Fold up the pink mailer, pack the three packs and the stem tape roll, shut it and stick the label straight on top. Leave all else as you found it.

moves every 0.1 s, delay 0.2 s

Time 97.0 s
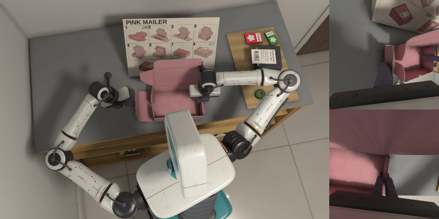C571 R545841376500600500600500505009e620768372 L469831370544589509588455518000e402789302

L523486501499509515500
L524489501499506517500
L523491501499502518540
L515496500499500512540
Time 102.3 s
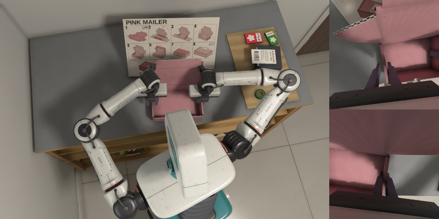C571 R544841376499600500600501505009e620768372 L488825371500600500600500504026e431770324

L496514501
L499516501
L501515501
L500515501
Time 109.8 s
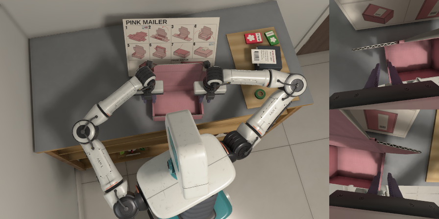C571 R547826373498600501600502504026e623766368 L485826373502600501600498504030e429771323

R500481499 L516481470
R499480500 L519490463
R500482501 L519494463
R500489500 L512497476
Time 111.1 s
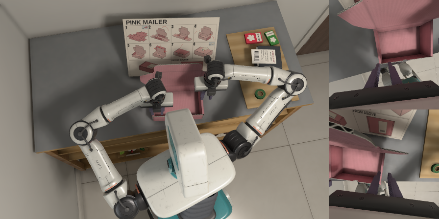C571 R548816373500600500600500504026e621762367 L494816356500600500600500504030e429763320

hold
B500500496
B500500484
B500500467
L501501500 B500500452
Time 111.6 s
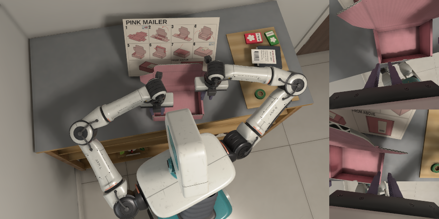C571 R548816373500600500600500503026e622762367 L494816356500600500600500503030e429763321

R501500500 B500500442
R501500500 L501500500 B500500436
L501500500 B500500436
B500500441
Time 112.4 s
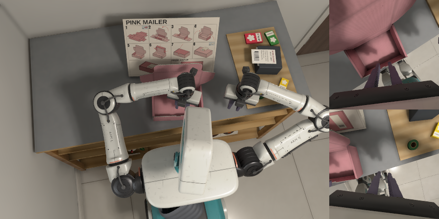C571 R579816361500600500596500471026e646762332 L522816361500600500596500471030e448763348

R499500501
hold
hold
R502500504501500500540 L497500500
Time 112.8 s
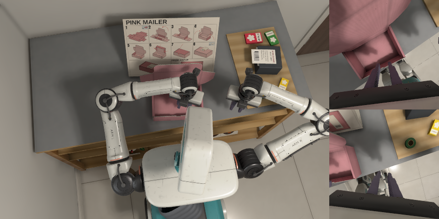C571 R580816360500600500595500470026e647762329 L523816361500600500595500470030e450763351

R509500525504499499540 L478498499500496497500
R516501548506498498540 L459496498499492493500
R519501559508497498540e497503508 L450496498498491491500
R521501560509497498540e496500507 L449496497498491492500
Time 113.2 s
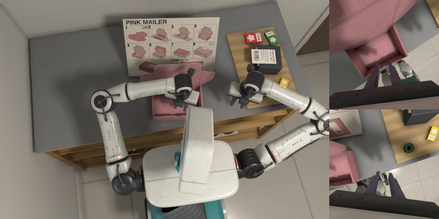C571 R583816368501600504596501471045e647763329 L517815361503600500596497474030e445764350

R521501560509497498537e495500509 L449496496499491493500
R521501560509497498500e493500511 L449496497499491493500
R521501560510497497500e493500511 L449496498498491492500
R521500560510497497500e491500513 L449495498498491492500
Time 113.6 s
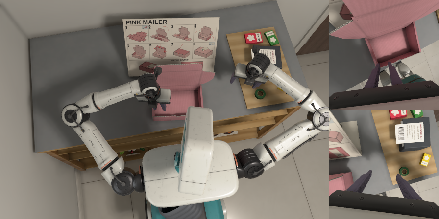C571 R590816391502599514597501475091e645763333 L497814360515599500598485486030e418770339

R520500560510497498500e490500514 L449495498498491493500
R521500561510497498500 L453496498498492494500
R521500561510497498500 L472497498499495496500
R520500561510497498500 L491500499
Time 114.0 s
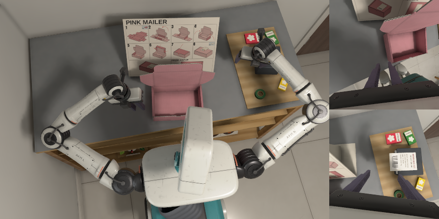C571 R601817420504596528598502480103e641763339 L471811359529596501596471501030e399778320

R521500561510497497500
R520499560510497497500
R520498560510497498500
R519500556509498498500
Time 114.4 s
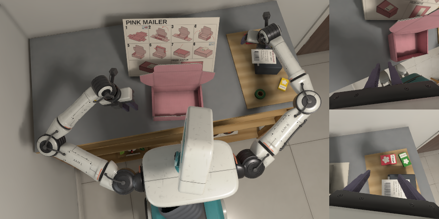C571 R610817446506591540599501484103e634765348 L467811359531595502595469504030e395781314

R512505535506499498500
R503508513504499499500
R500504503
hold
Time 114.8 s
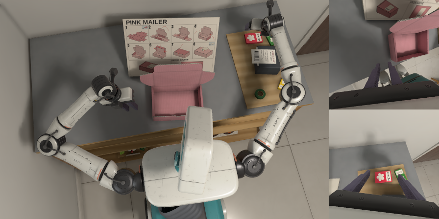C571 R616818465506587548599500487103e624769358 L467811359531595502595469504030e395780314

hold
hold
hold
hold
hold
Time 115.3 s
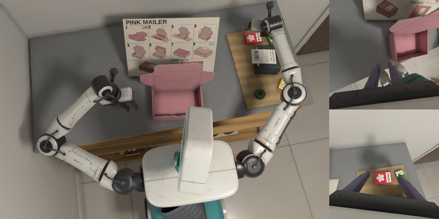C571 R616819465506586550599500488103e625770358 L467811359531595502595469504030e395780314

R500499500
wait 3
R500515501499502500500e498501501
R500530501499503500500
R500536501500503500500
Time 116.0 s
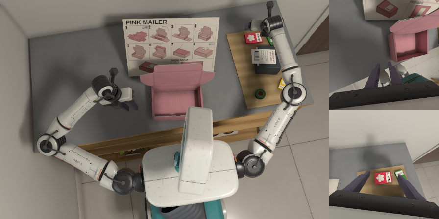C571 R616819465506586550599500488103e625770358 L467811359531595502595469504030e395780314

R501534500500503500500
R500528500500502500500
R500520500500501500460
R500512500500500500460
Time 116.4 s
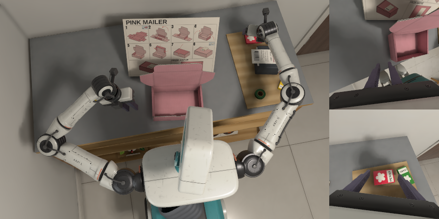C571 R616833465509587549599500483103e625774359 L467811359531595502595469504030e395780314

R500506500500500500460
R500503500500500500460
R500502500500500500490
R500502500500500500490
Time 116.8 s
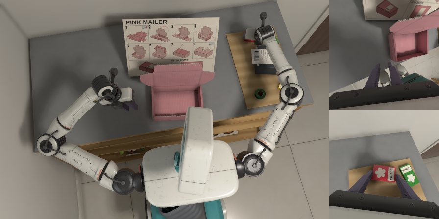C571 R616839466509587549598500482084e626776359 L467811359531595502595469504030e395780314

R500502500500500500490
R500502500500500500490
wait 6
R500493500
R500481500
R500461500
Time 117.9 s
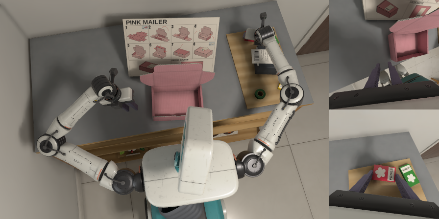C571 R616839466509587549598500482083e626776359 L467811359531595502595469504030e395780314

R499449498
R495454488
R490466477499499500500
R485482463500498500500e524485475
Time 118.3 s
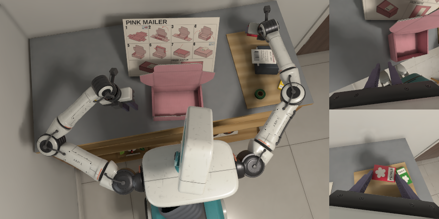C571 R616824465509587549598500482083e624771358 L467811359531595502595469504030e395780314

R481495452500497500500e531490469
R478501444499497500500
R476502440498497501500
R475502439498497501500
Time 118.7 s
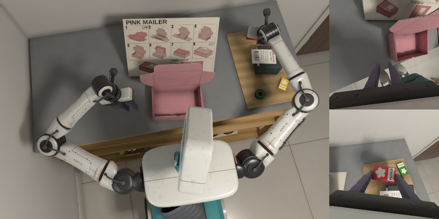C571 R610814450508586550599499485082e634764348 L467811359531595501595469504030e395781314

R475501439499497501500
R475501438499497500500e516505477
R475502438498497500500e513504480
R475502438498497500500e510504484
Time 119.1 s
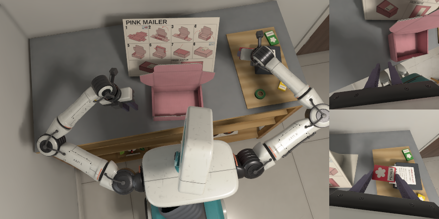C571 R599815423506586551599500489082e646767335 L467811359531595501595469504030e395780314

R474502439498497501500e507501486
R473502441496498501500
R470501445493498500500
R463501455492498499500
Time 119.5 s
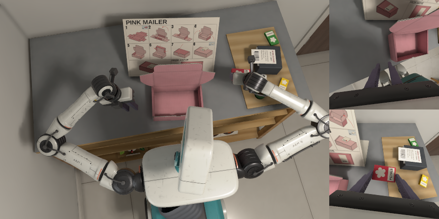C571 R588815396504586551600500494082e651768327 L467811359531595501595469504030e395781314

R456501466493498498500e469460522
R447501479497498499500e457456526
R439501490503497501500e448458527
R434502496505497502500e441464527
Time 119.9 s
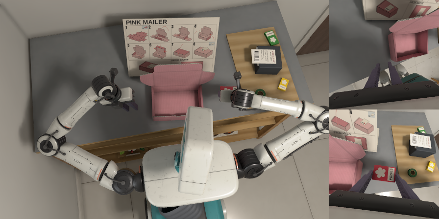C571 R572815376504590543600497496082e643757332 L467811359531595502595469504030e395780314

R432501499505496503500e437471524
R431501500503496503500e435478521
R431501500501497503500e434485518
R431501500500497502500e434491514
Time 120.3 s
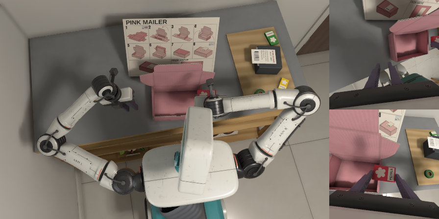C571 R545816374502587549600498500082e617740343 L467811359531595502595469504030e395781314

R432502500e436497510
R446513501500498501500e447504508
R466529502e463510510
R483542503e476514512
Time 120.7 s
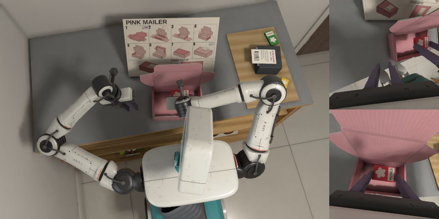C571 R516816374500587550600499502082e587735349 L467811359531595502595469504030e395780314

R493549503e481517513
R498542502500499501500e486515511
R499527500500499501515
R500514499
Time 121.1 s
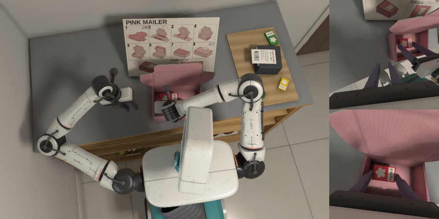C571 R507830375499587550600499504082e574741354 L467811359531595502595469504030e395781314

hold
R500501500
hold
hold
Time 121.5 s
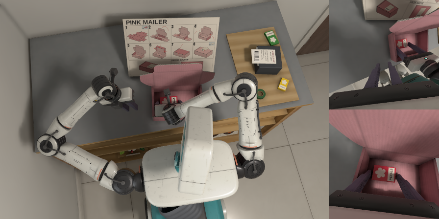C571 R507840375498587550600500505098e572744356 L467811359531595502595469504030e395780314

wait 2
R500474500
R501448500500501500500
R508444499500503501500
R519455499499506503500
R539473500499512507500e546489488
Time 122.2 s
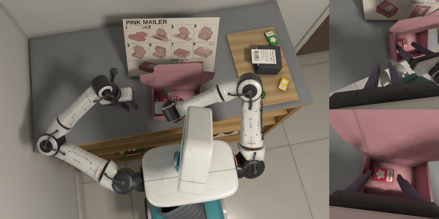C571 R507829375498587550600500504097e576740353 L467811359531595502595469504030e395781314

R557490499499519511500e560495486
R565498498499522513500e568503484
R567500499499522512500e570511481
R567500499497523511500e569519478
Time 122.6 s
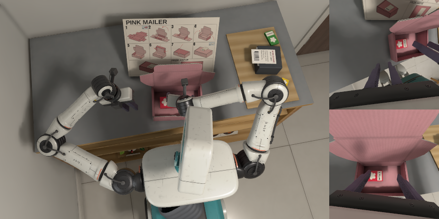C571 R523816375497587549598511486098e597735348 L467811359531595502595469504030e395781314

R567500498494524510500e567528474
R567500500492524509500e563536471
R565500504492524510478e557543469
R560500512497524512500
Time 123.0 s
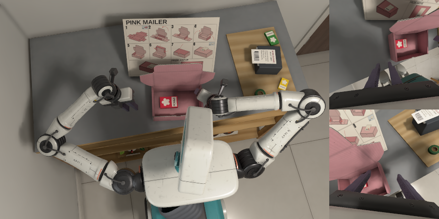C571 R552816374497589546584527453097e628744337 L467811359531595502595469504030e395781314

R555501522502526514500e540556473
R549501535505530515500
R544500546505533516500
R540497552502534517500
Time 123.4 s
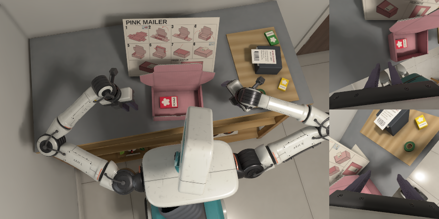C571 R579816379495590543555538426098e651767324 L467811359531595502595469504030e395781314

R538494556500533518500
R538492558499533518500
R538492557499533517500
R537492557499533517500e490486516
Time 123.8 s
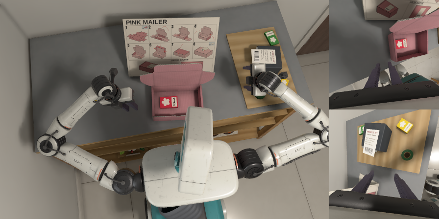C571 R596814401493587548502548412076e655776321 L467811359531595502595469504030e395781314

R537492558500533518500e487484519
R538496558500534518500
R538503558500533518500
R537506557500532518500
